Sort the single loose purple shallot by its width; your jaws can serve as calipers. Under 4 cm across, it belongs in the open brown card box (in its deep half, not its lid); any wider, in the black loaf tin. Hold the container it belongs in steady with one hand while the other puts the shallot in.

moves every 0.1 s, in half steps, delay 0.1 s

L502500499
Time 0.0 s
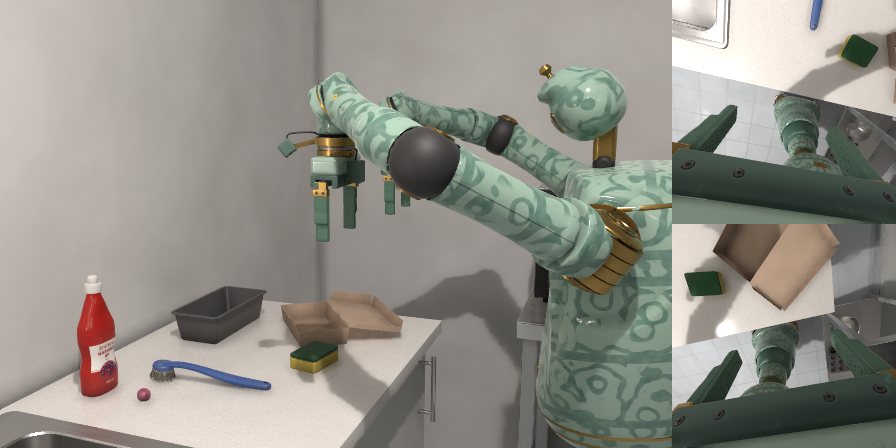C510 R534563641500600501537499593110e598523671 L500557540500600500537500593110e529521477

R500502500 L500502500
R500512500e502504499 L500512500e502504499
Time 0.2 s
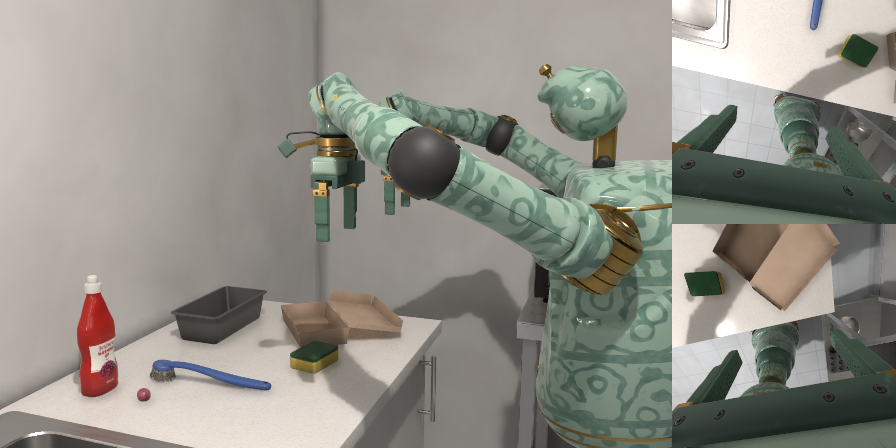C510 R534563641500600501537499593110e598523671 L500557540500600500537500593110e529521477

R500526500e503512501 L500526500e502512499
R500538500e499524503 L500538500e499524498
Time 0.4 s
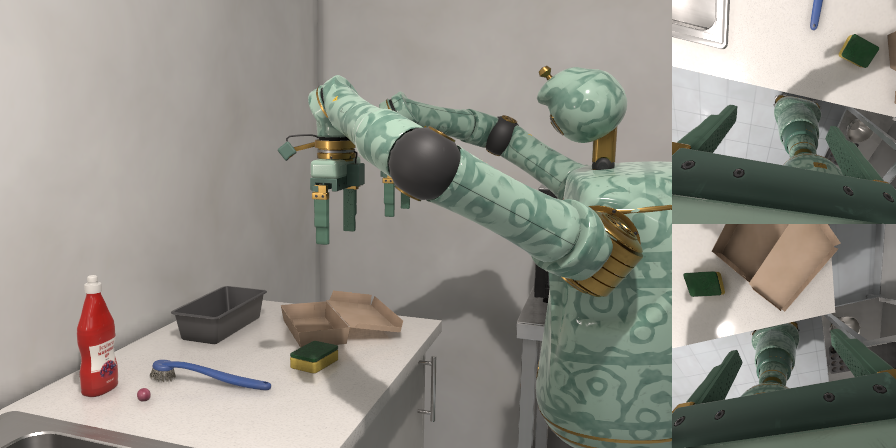C510 R534565641500600501537499593110e598523671 L500559540500600500537500593110e529521476

R500548500e498534505 L498548501e497532497
R500554500499500498500e497540508 L498554501499500498500e494540496
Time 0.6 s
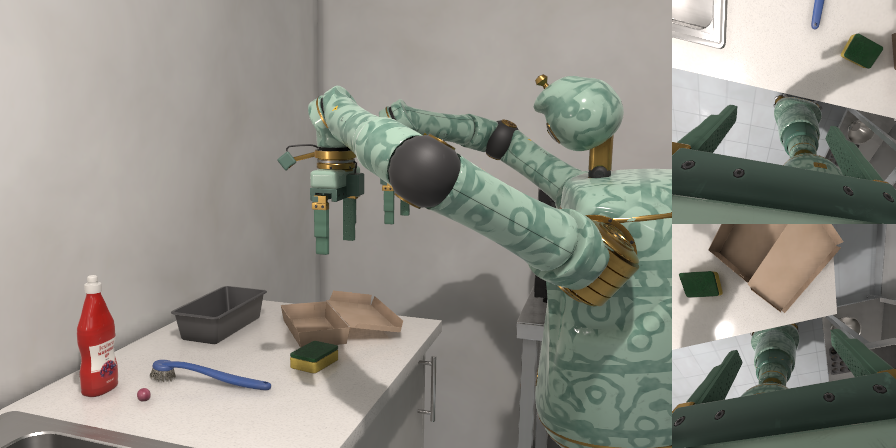C510 R534570641500600501537499593110e598526672 L500563540500600500537500593110e529524476

R500546500e497538508 L500546500e494538496
R500538500e496534506 L502538499e495536498
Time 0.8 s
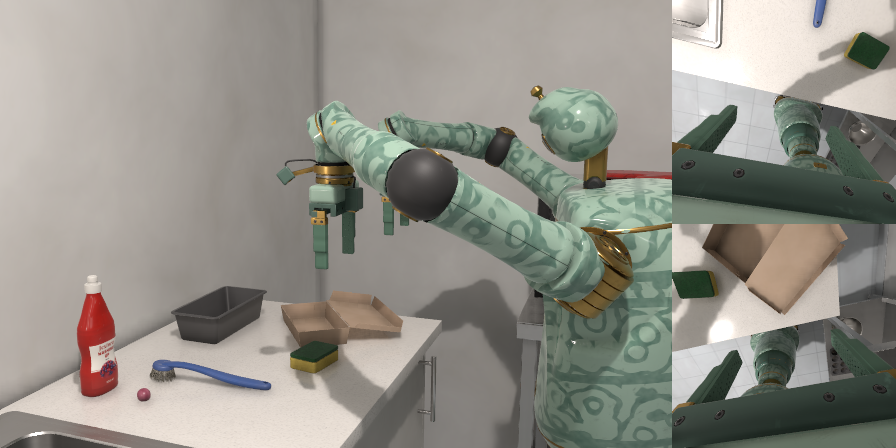C510 R534576641501600500537499593110e598530673 L499569540501600500537500593110e529528476

R502542499e497536508 L502540499e494538496
R502540499e497536508 L500540500e494536496
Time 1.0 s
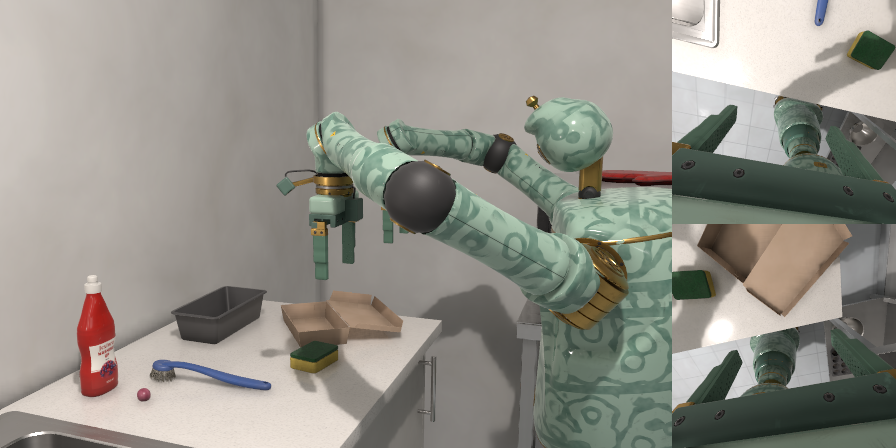C510 R533580641501600500537499593110e597534673 L499573540500600500537500593110e528532476

R500536500e497534508 L500538500e495534498
R500538500e497534508 L500538500e494536496
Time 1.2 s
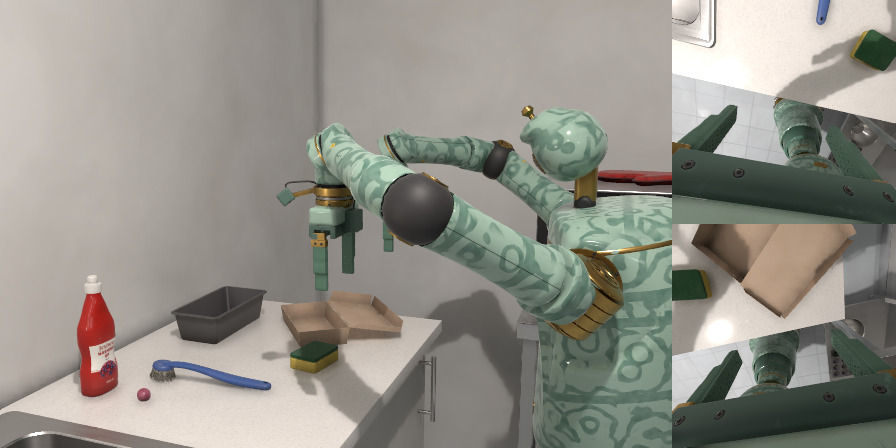C510 R533585641501600500537499593110e597538674 L499578540500600500537500593110e527536475

R502538499e497534508 L502538499e497532497
R502538499e497536508 L502538499e501524497
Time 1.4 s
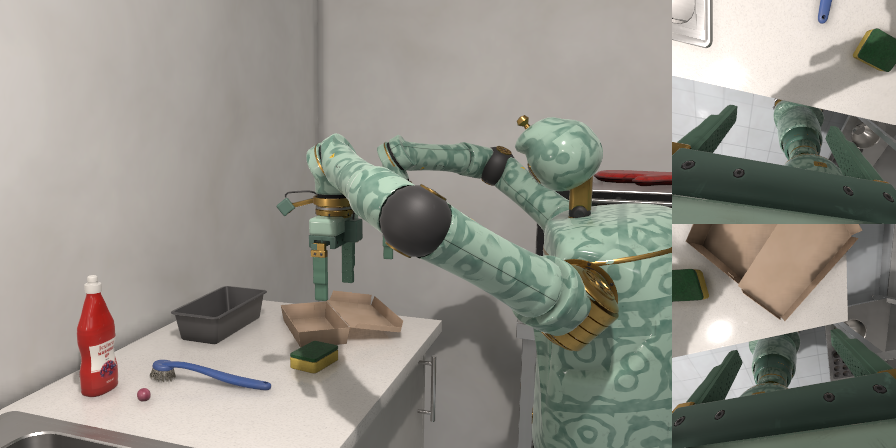C510 R533589641501600500537499593110e596542675 L499582540500600500537500593110e527540475

R503542501e495538509 L496546501499500498500e498528501
R501540502e495538509 L493552503499500496500e491536504
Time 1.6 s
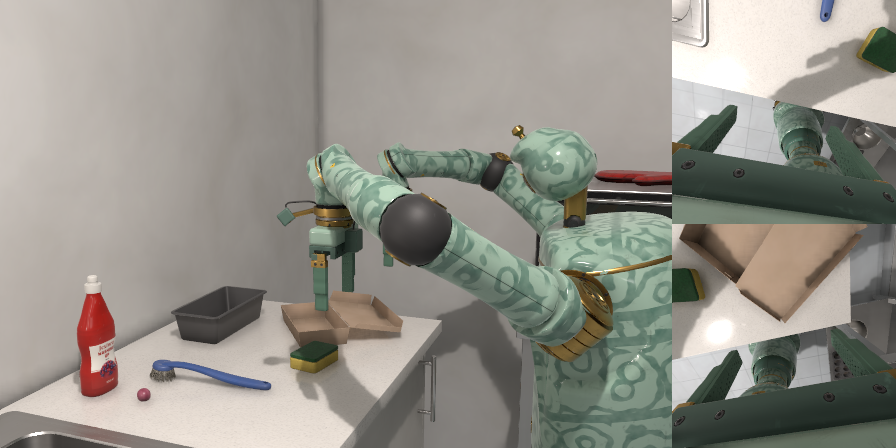C510 R534593641501600500537499593110e596545676 L499586540500600500537500593110e527542475

R500538500e497536508 L489556504499500496500e483544507
R501538497e497534508 L487556505499500496500e480548508
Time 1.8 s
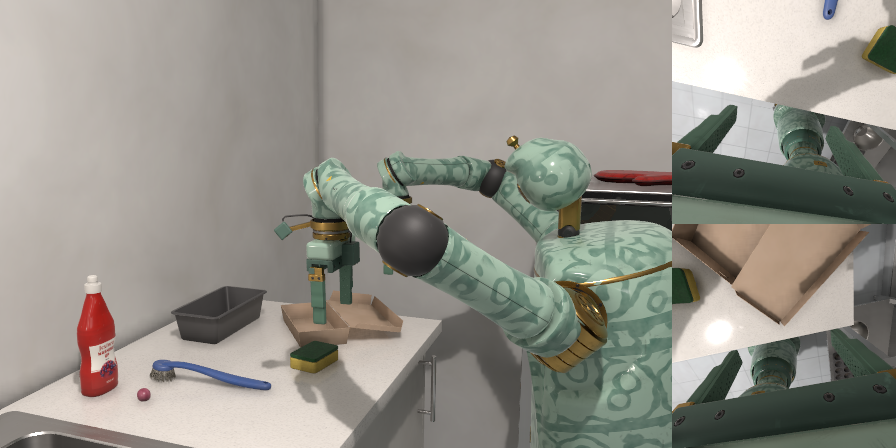C510 R533597641501600500537499593110e596550677 L498592541502600499537500593110e526546475

R504538499e497534508 L487558505498500494500e478550509
R504532499e499530507 L487552505498500494500e480546510
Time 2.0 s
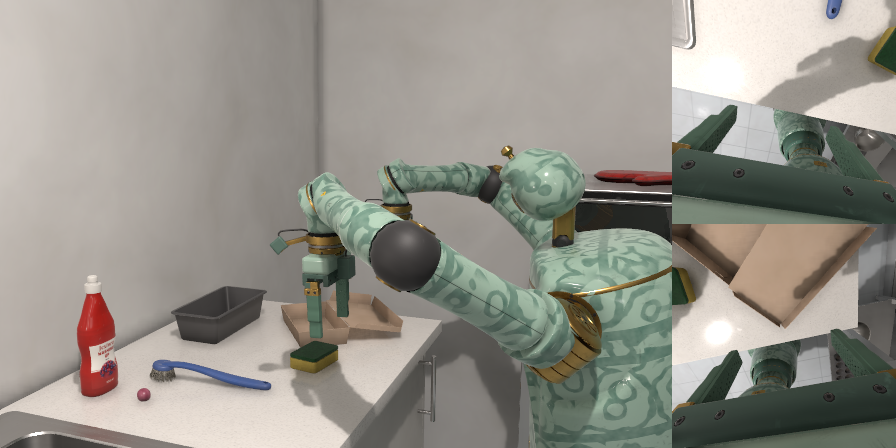C510 R534602641501600500537499593110e595553678 L497599541504600498537500593110e524551476

R504524499e500528504 L491542504e484542509
R504510499501500502500 L494522502499500498500e491526504
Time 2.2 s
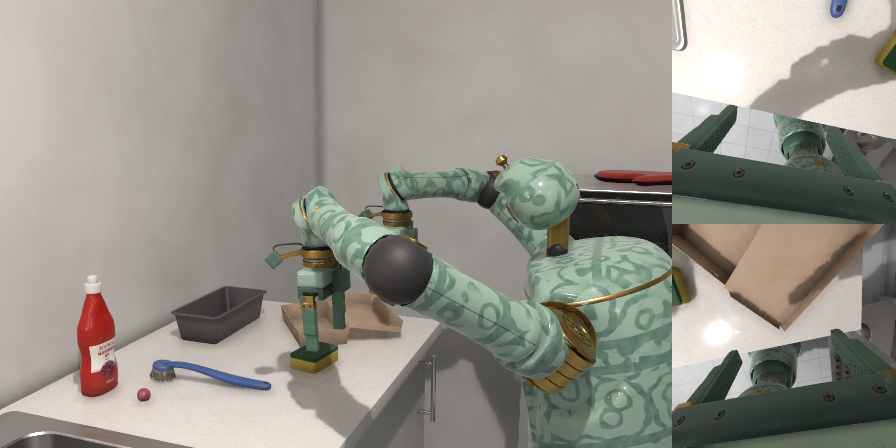C510 R534605641500600500537500593110e595557678 L495604542506600498537500593110e521556477

R504500499
hold
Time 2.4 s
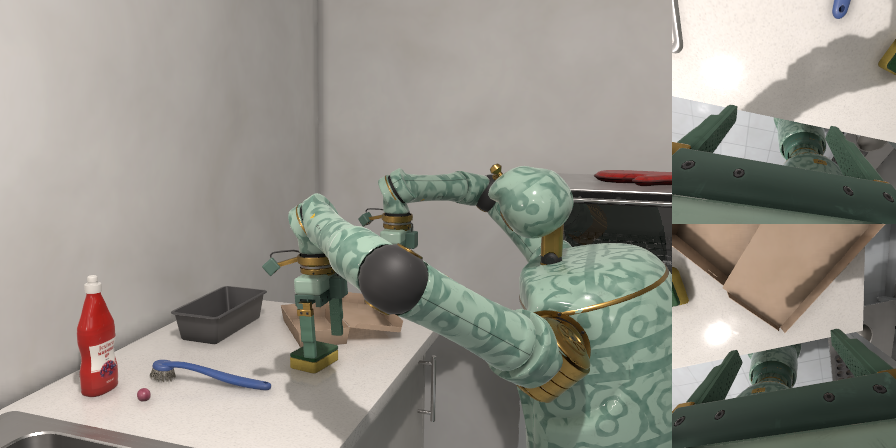C510 R534606641500600501537500593110e595559679 L494606542506600498537500593110e520560477

L504500499
hold
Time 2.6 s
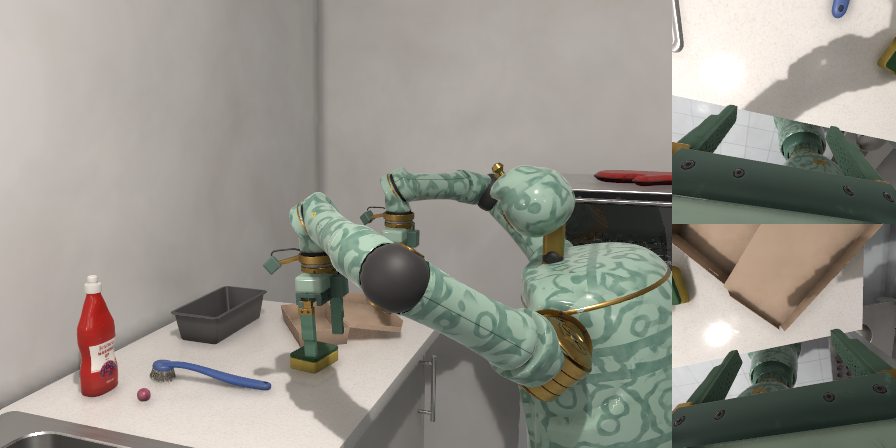C510 R534605640499600501537500593110e595558679 L495605542506600498537500593110e520559478

hold
L467506504504502509500
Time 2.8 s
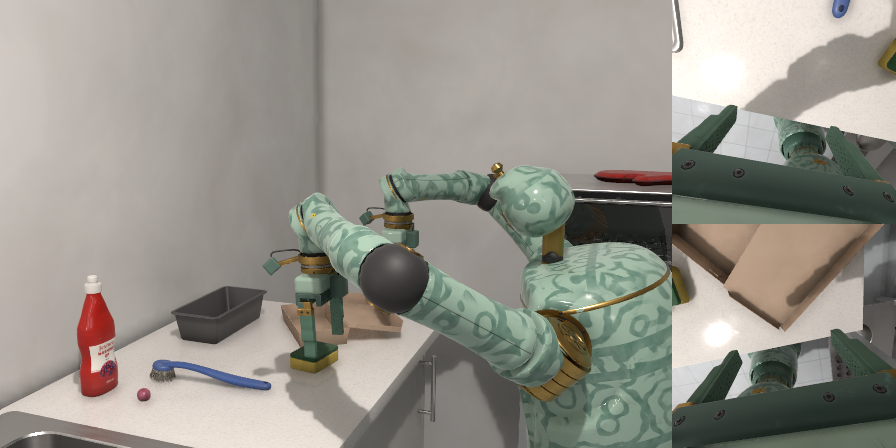C510 R534606641500600501537500593110e595558679 L495606542506600498537500593110e520559478

L432514512509504518460
L405520516513506523460
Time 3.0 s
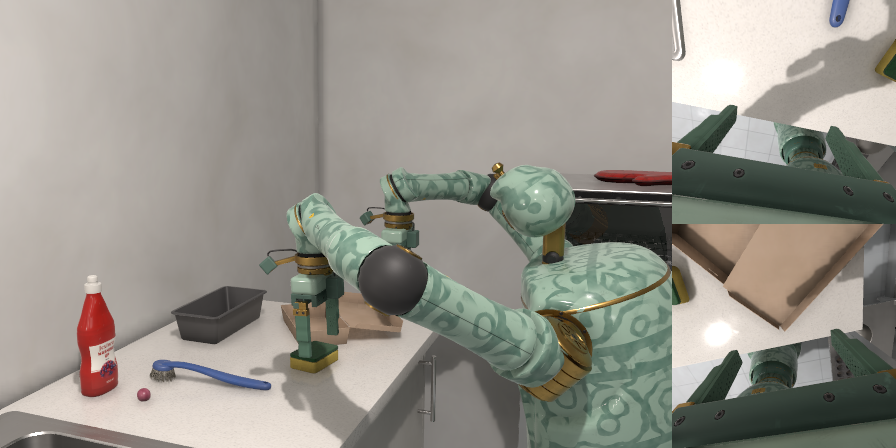C510 R534605641500600501537500593110e595558679 L490606543502600499538500593110e520560478

L392522520515506526460
L385520520516506530477
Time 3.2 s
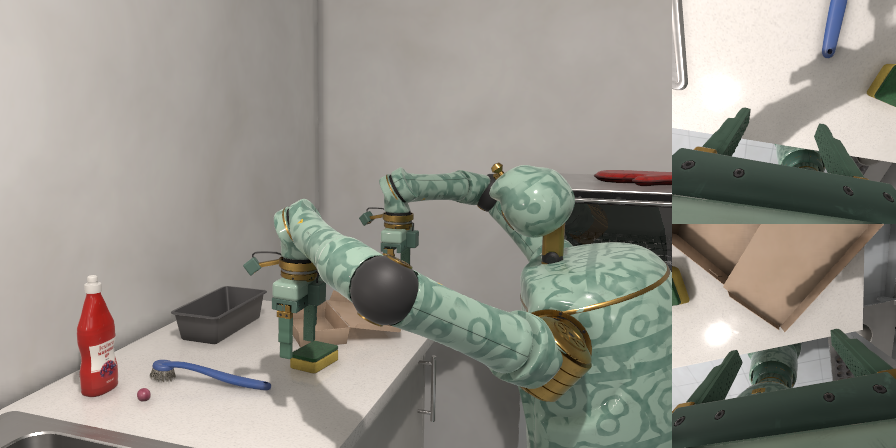C510 R534606641500600501537500593110e595558679 L480609544494600504540499592070e517564479

L385520520517506532500
L385520520517506532500
